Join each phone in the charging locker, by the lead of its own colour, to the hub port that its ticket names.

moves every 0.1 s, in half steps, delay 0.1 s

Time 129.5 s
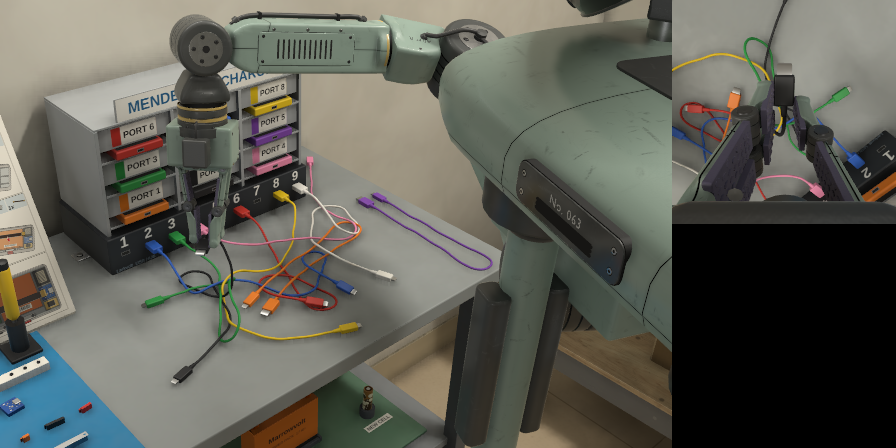C531 R460644490498598482401501516016e548597522

R498488576504582500500e531502506
R512496577502584500500
R524506574500586500500e551508510
R538512569500586502500e561514511
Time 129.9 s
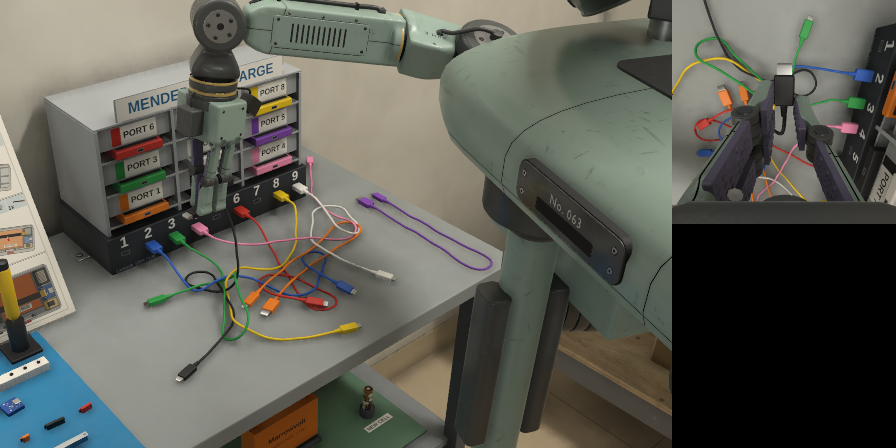C531 R459642506488599489430500571016e554597523

R547518564500584502500e567508507
R553526560500582500500e568494498
R555532558500582500500e566486493
R555538554500580500500e558500495
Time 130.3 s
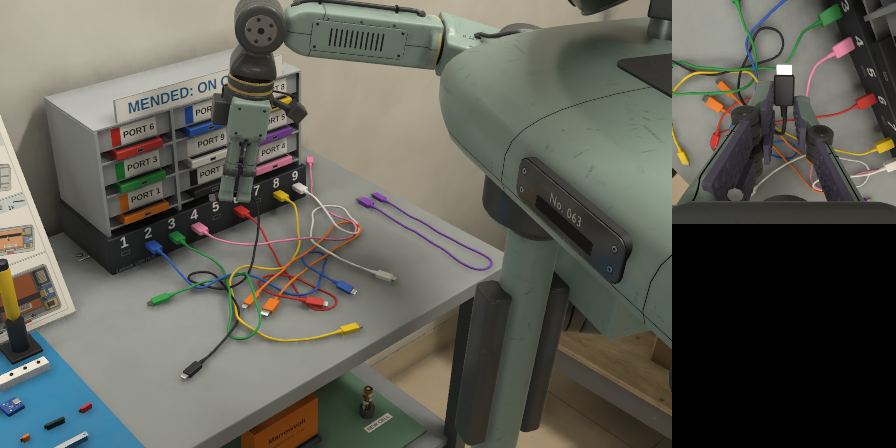C531 R468645520483598498485500599016e568598524

R557542554500578500500e552522502
R557546558500576500500
R551550562500570500500
R526556568500564498500
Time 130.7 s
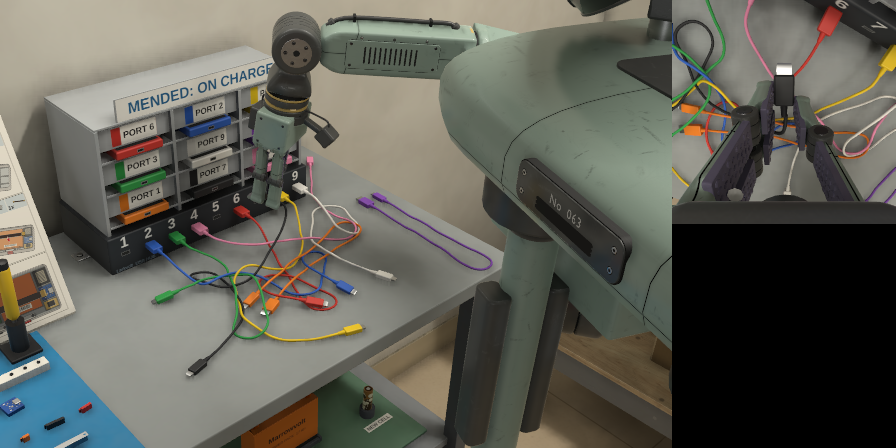C531 R480654533484598508542500591016e580601524

R498558570500554498500
R477550558502532500500e463518511
R470538545e465514509
R476524526
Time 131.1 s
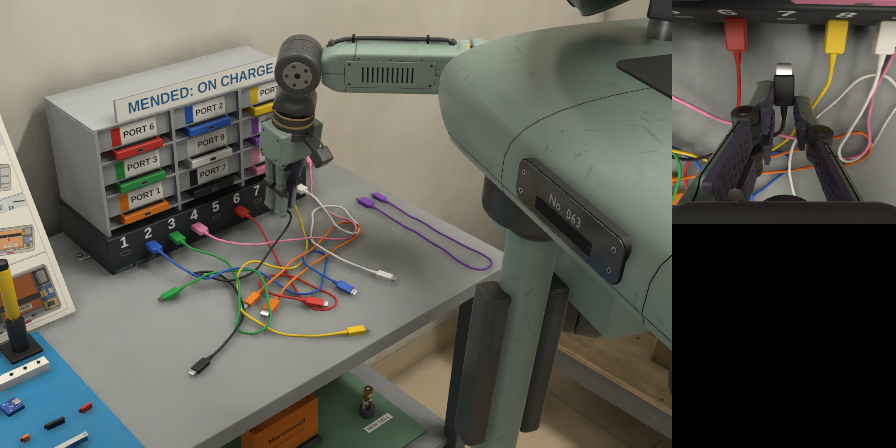C531 R482666547489599513573500568016e578605525

R485514513500500500500
R493504507
R498500502
hold
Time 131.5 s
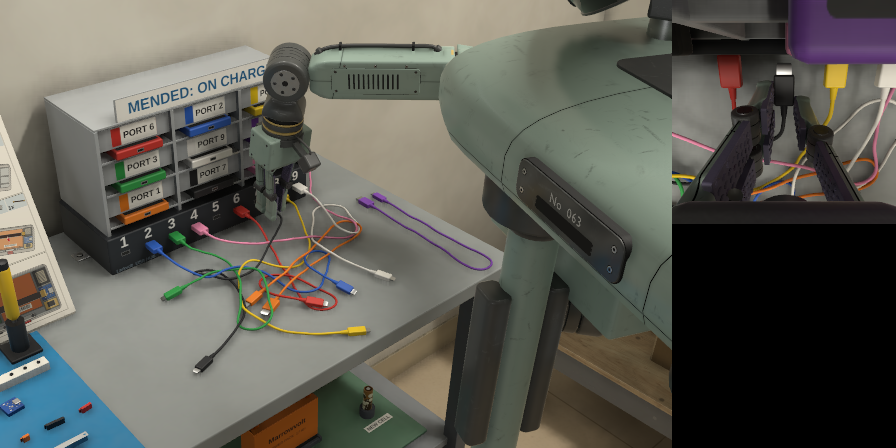C531 R478670551489598513574500567016e574607526

hold
hold
R498498500502500502500
R496496500504500506500
R494498504504500504500
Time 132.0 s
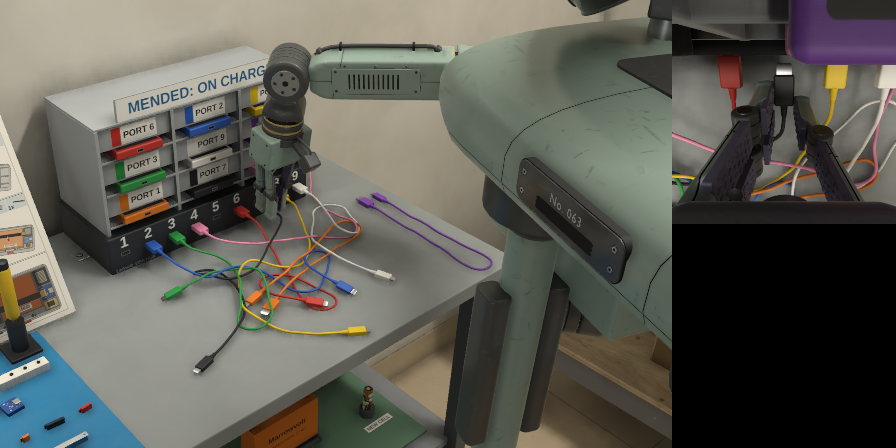C531 R478670551488598514574500568016e574607526

R495500506
R493502507
R493500507
R493500509
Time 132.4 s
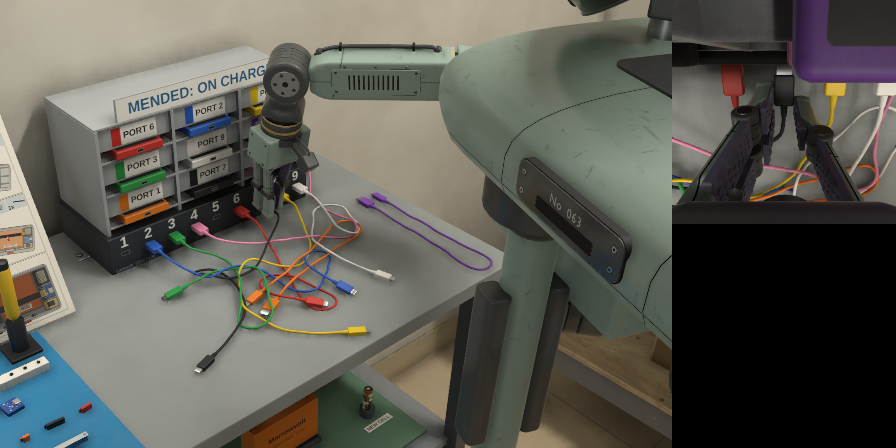C531 R477669552486598516574500567016e574607526

R493500509
R491502509
R489502511
R489502513
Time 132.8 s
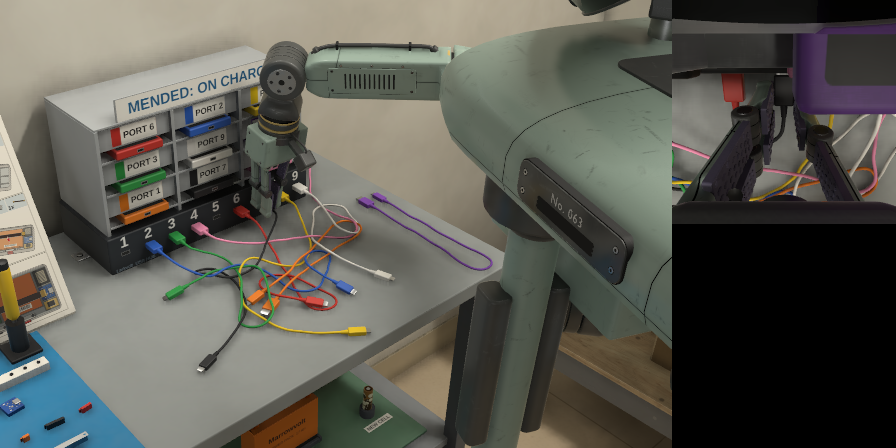C531 R476669553487598515574499567016e573607526

R491502511
R489502513
hold
hold
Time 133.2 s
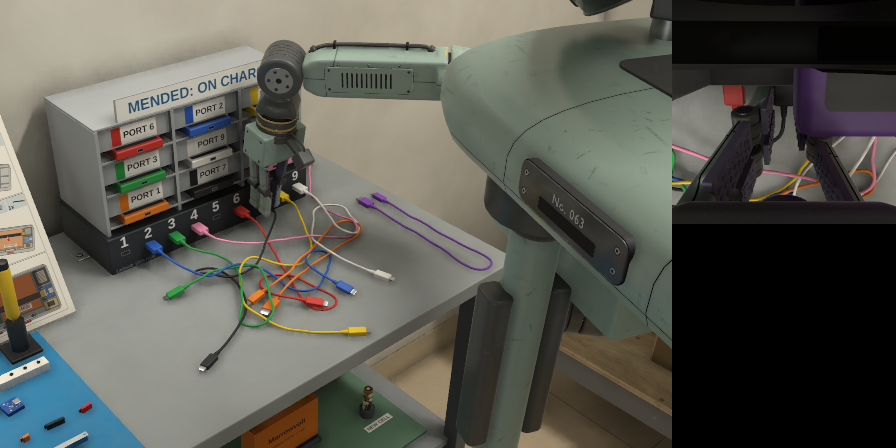C531 R476669553488598514573499568016e571608526

R495502506
R500502502504500504510
R500502502502500504508
hold
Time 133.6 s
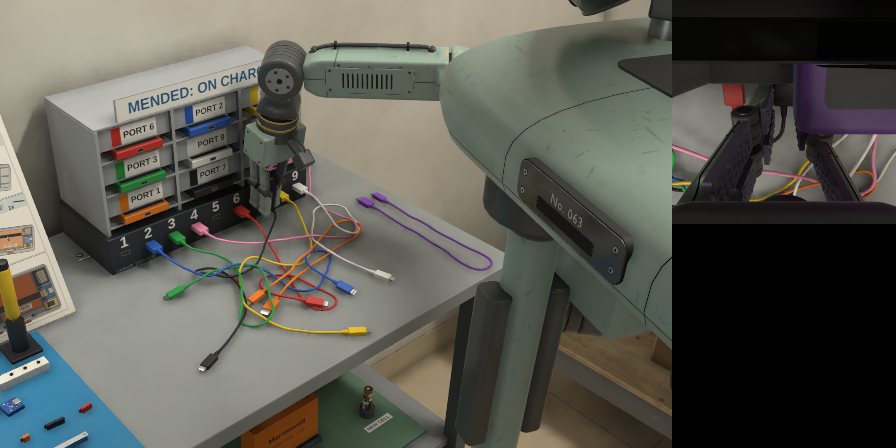C531 R475669553487598515573499568017e572608526

hold
R502496500
R506486496e504484496
R511474487500500500506
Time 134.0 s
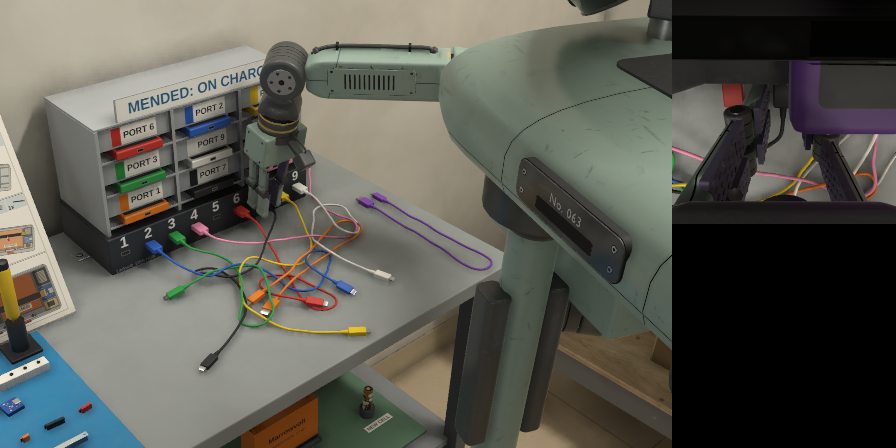C531 R476669554486598515573500568024e573608526

R530462469500502500500
R551454460500504500500
R575456486500510498500e567472481
R590464523498518498500e570478478
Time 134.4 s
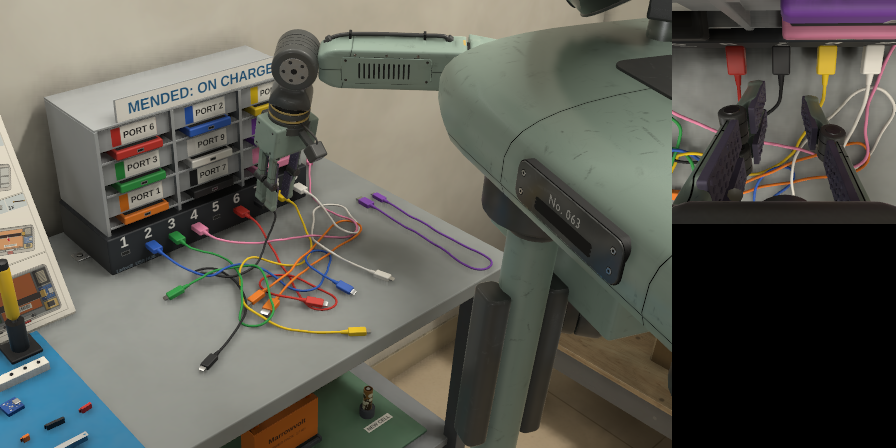C531 R482662548486598516574500567030e580603524

R589476555498524498500e559488481
R580482576498528498500e545494484
R570486591498530498500e525500492
R556494596498530498500e504502500
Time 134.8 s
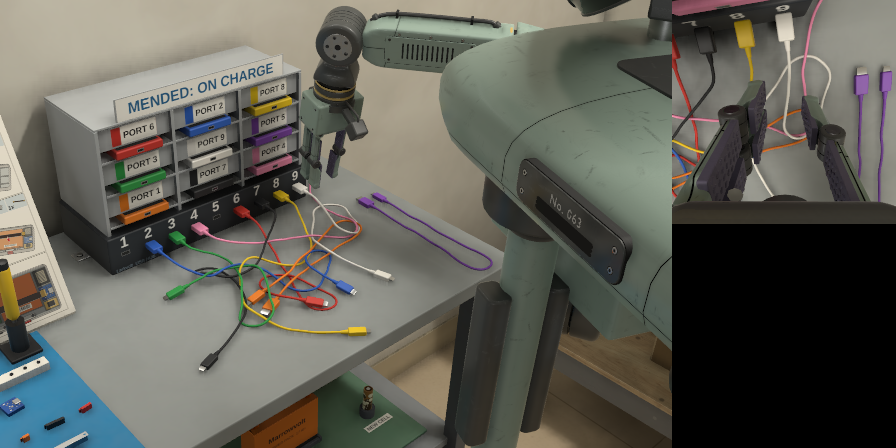C531 R500656558490598517585500553030e593599520

R539504603498532498500e483508507
R519512607500532498500e457514518
R495518609500530498500e432520524
R475526606500528500500e408526528
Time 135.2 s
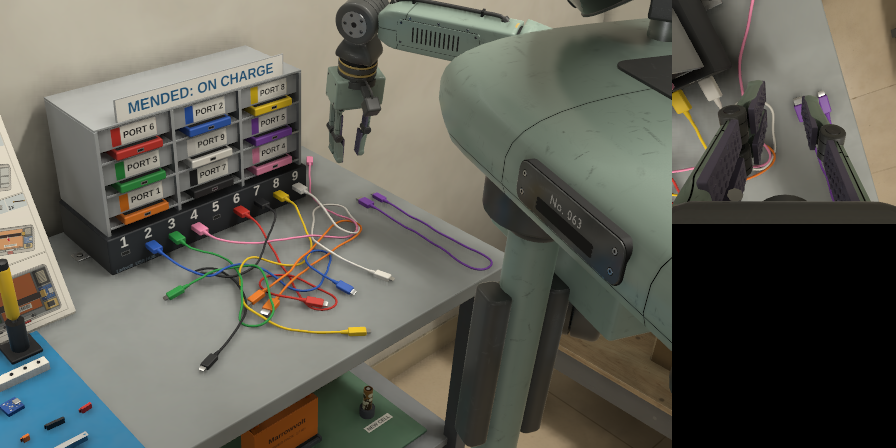C531 R509656580494598517595500532030e589601522

R454532598502524500500e388532525
R441534587502520500500
R441530569502514500500
R450524550504508500500
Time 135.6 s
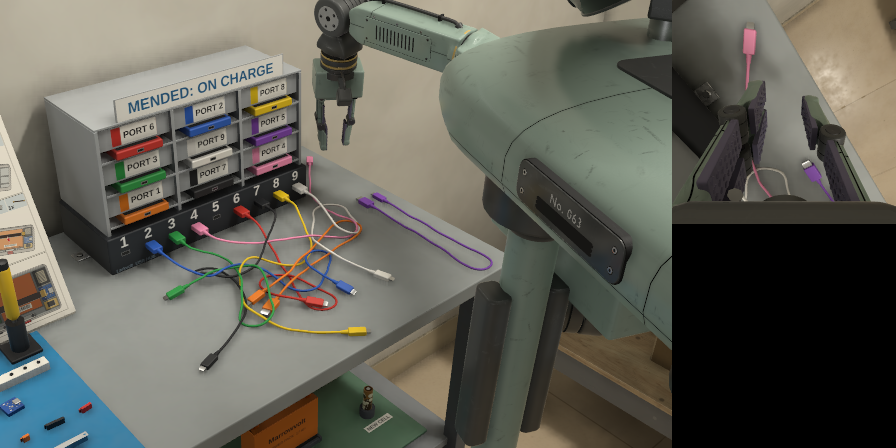C531 R501662601497599516599500514030e566609527

R466514531
R479508518
hold
R494502502
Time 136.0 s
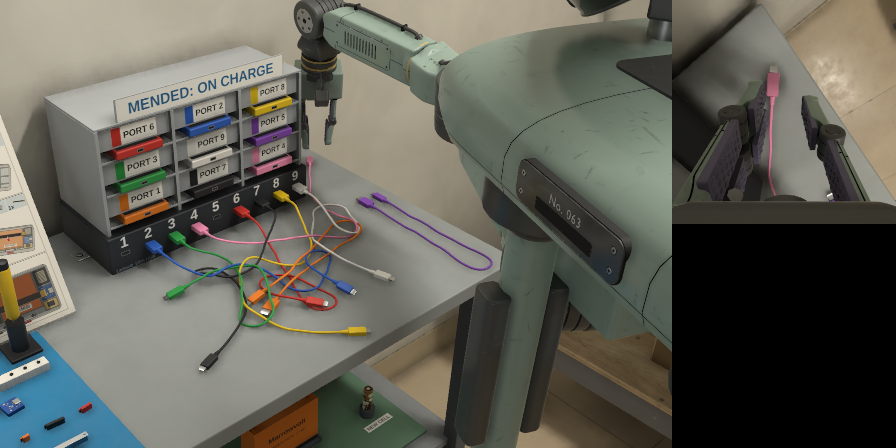C531 R494665609498599517599500511030e549613526

R498500500
hold
R500502500500500498492
R496510496
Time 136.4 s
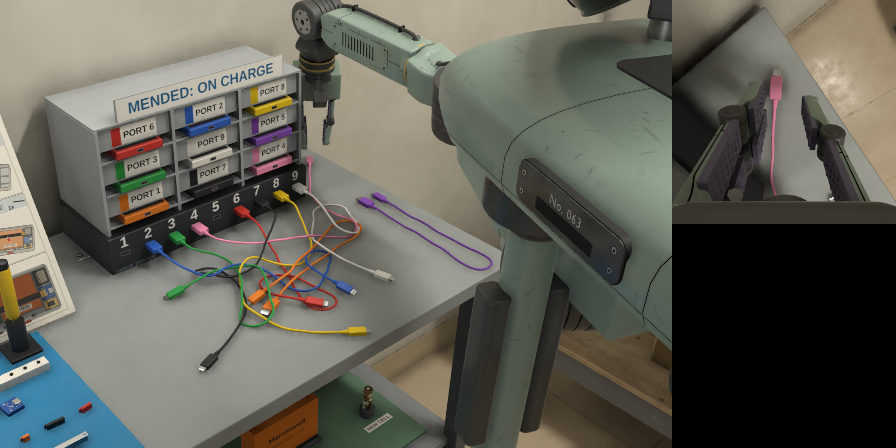C531 R494666609498598518599500511030e549614526

R490522495
R490538495500498500500
R491548493
R496540494
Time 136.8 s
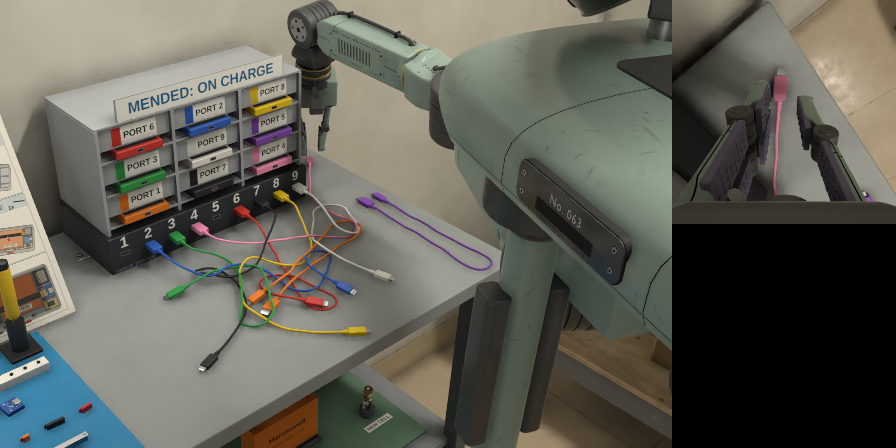C531 R492670608499598518599499511022e548616526

R498524498
R500512500
hold
R500502500500500502478
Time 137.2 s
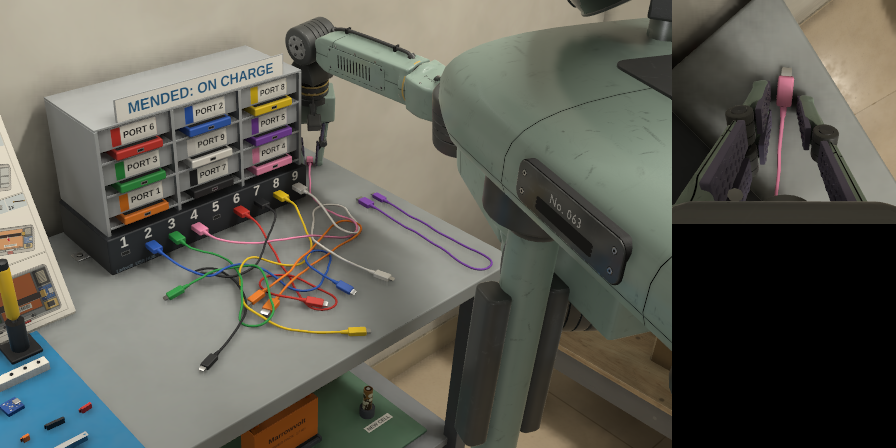C531 R491676607499598518599499512022e550619527

hold
R500502500500500500500
hold
hold
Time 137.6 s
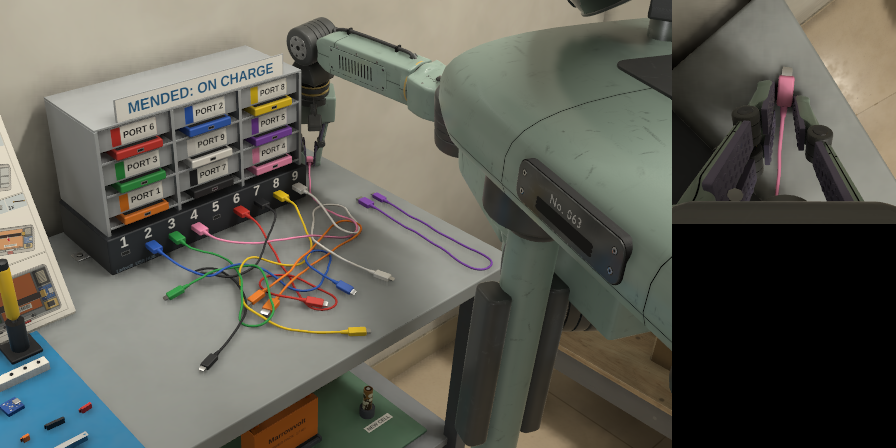C531 R491676607498598518599500512013e550619527

hold
hold
hold
hold
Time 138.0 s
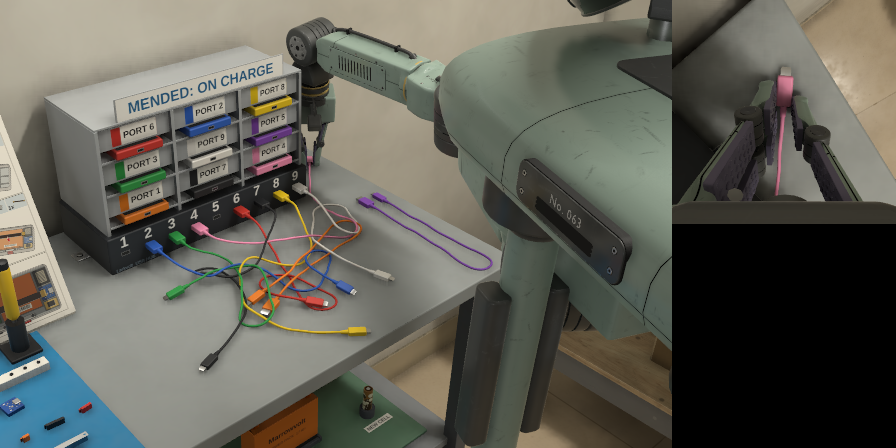C531 R491676607498598518599500512012e550619527

hold
R500486500e496486498
R504468500
R515442493500496500500
R533426481500490500500
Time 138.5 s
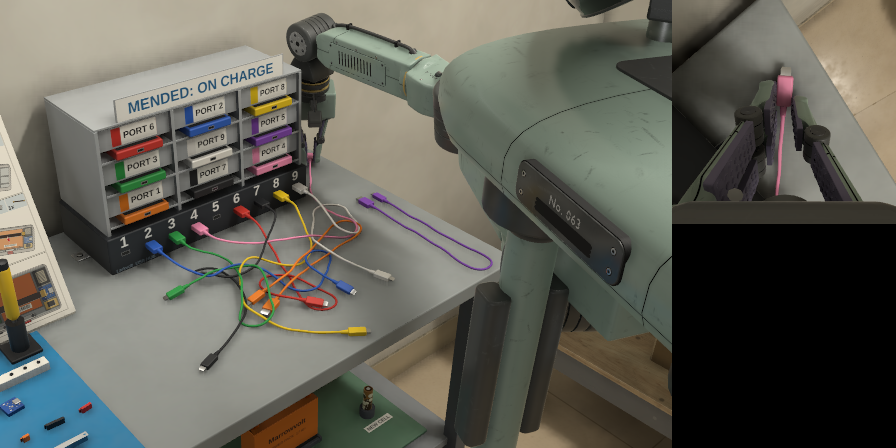C531 R492673607498598518599499512012e550616527

R551424462500482500500
R561432441498476500500e616448493
R558444423498472500500e617450484
R547450410498470500500e607458477
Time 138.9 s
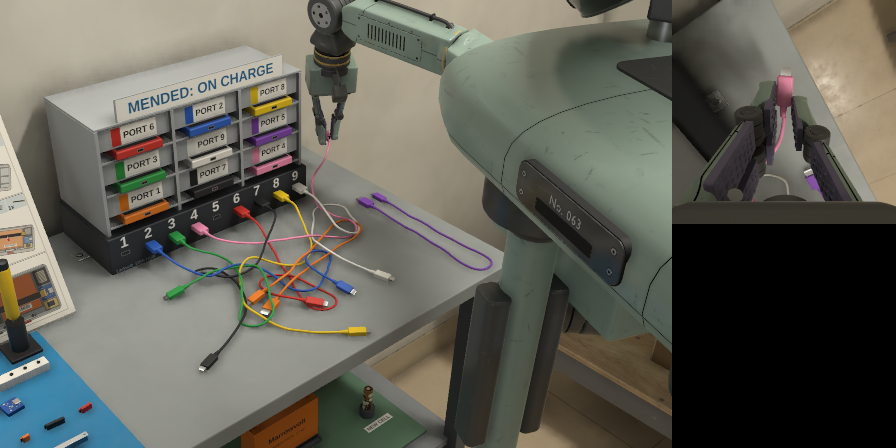C531 R501658600496598518597499524012e569607526

R530460399498468500500e590468475
R513470391498464500500e576476474
R495484390498466500500e553484480
R479498389496466498500e533490485
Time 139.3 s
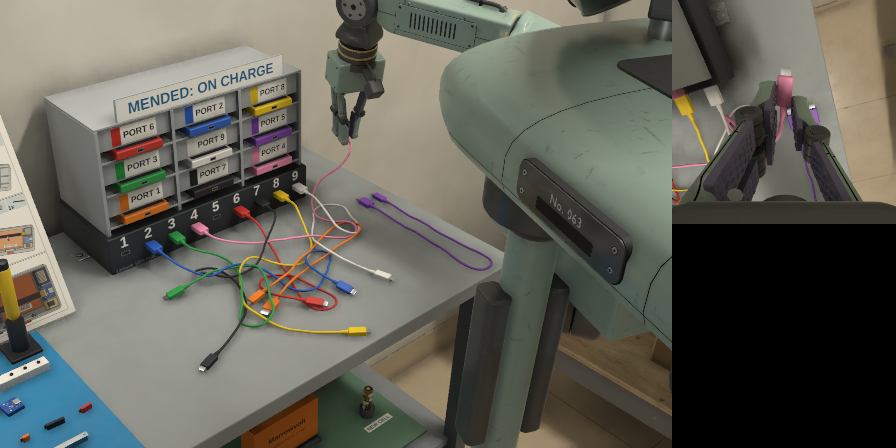C531 R508649579492598518589499546012e590599521

R463506393496468498500
R448510400498470500500
R430522431498474502500e467510515
R423532468498480500500e446516522
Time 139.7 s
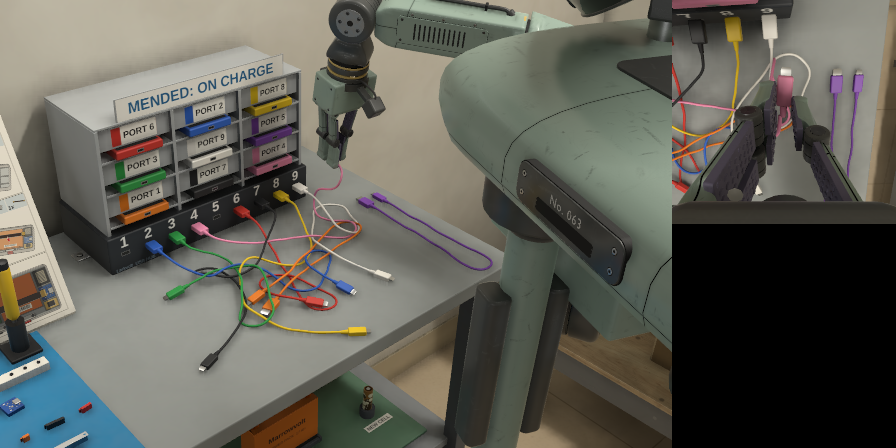C531 R501649556489598515576499565012e594598519

R432532506498488500500e440518523
R450524532e451516516
R469514533
R482506520
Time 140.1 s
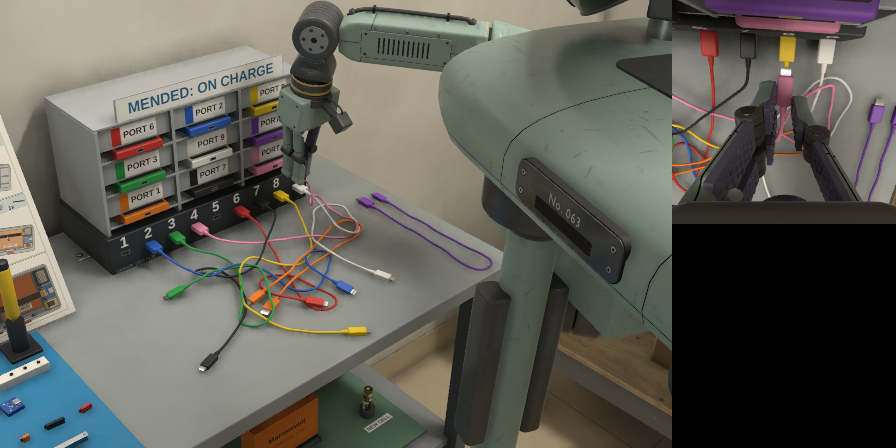C531 R488656555488598512569500572012e582601523

R493500507
hold
hold
hold
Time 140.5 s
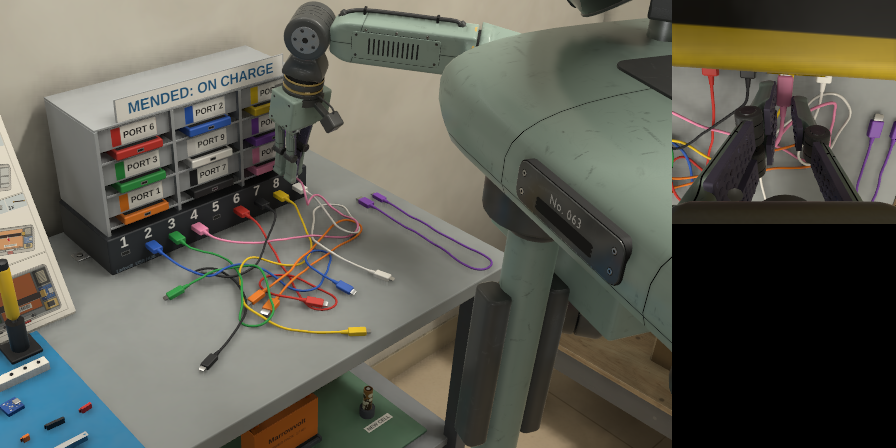C531 R485656558487598513569500572012e580602524

R498500502
R496498504
R496500504
R496500502
R496500502
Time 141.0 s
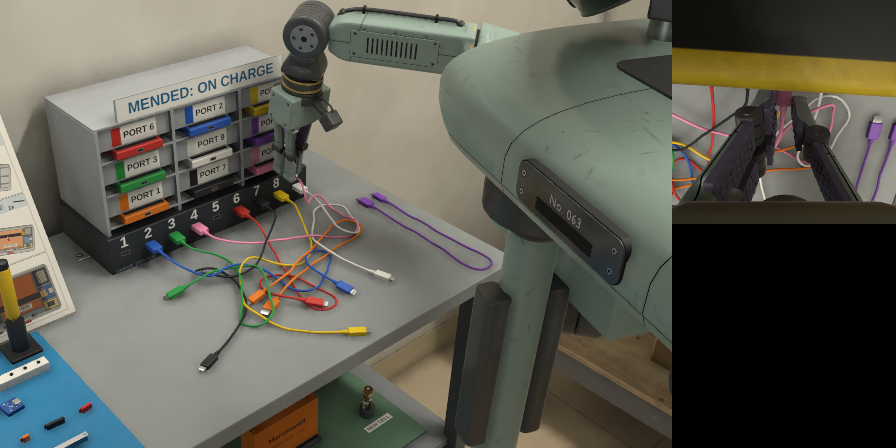C531 R485656558487598513569500572012e579602524

R496500504
R496500504
R496500504
R496500504
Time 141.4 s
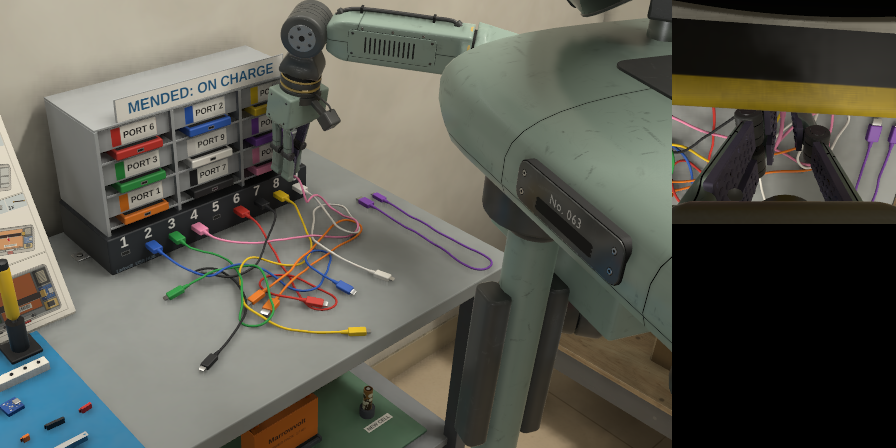C531 R484656559487598513569500572012e578602524

R496500504
R500500500
hold
hold
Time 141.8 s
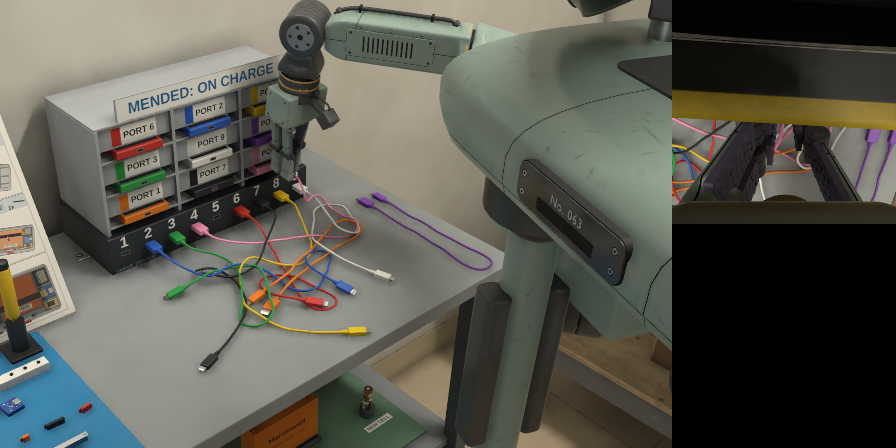C531 R484656559487598513569500572012e578602524

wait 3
R500500498
R502500496
R504500496
R504502496
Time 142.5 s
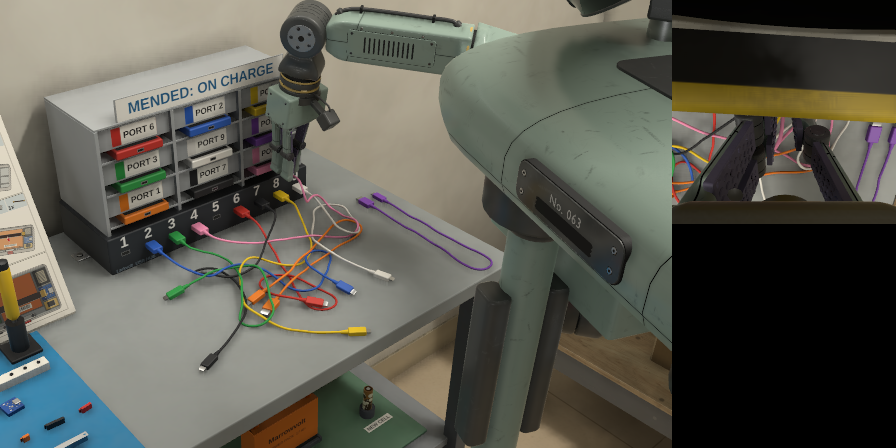C531 R484656559487598513569500572012e578602524

hold
R496500502
R495500506
R493502509
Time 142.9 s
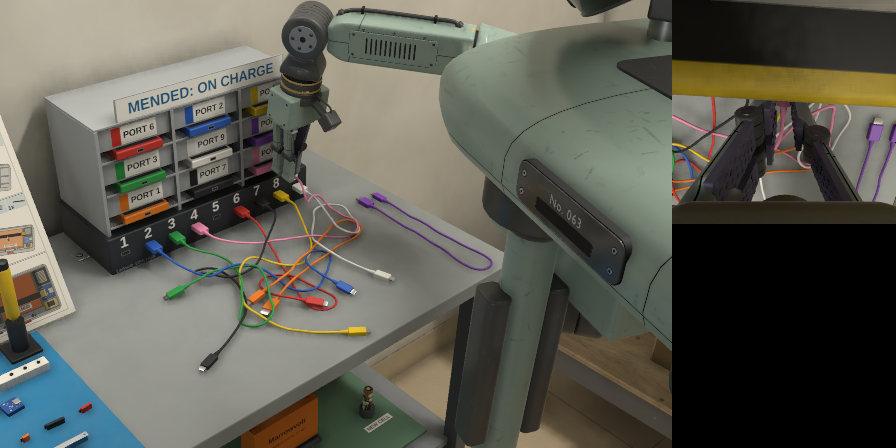C531 R484656559487598513569500572012e578602524

R493502509
R491502511
R489502513
R487504513
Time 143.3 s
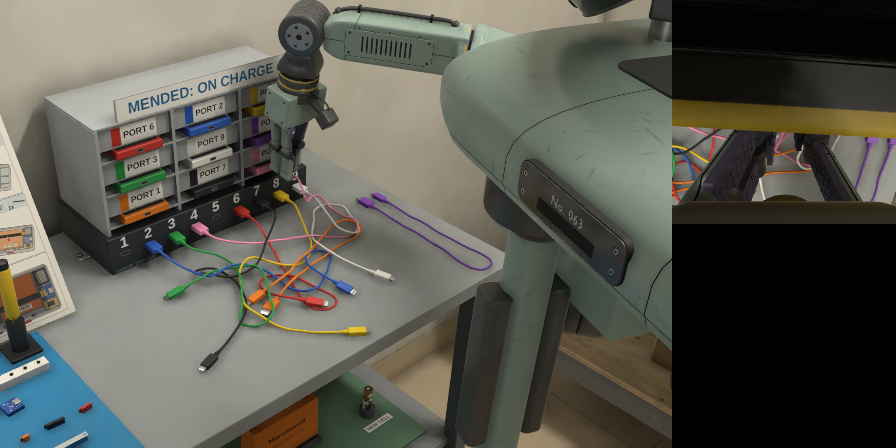C531 R484656560488599512569500572012e577603525

R487504513
hold
hold
R494502504
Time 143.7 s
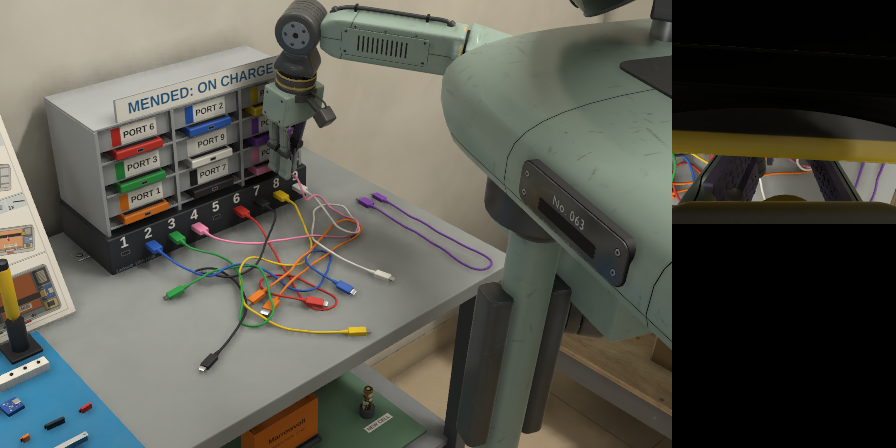C531 R483656560489599512570500572012e575603525

R500500500504500504510
R500500500502498504508
hold
R500500500500500500500
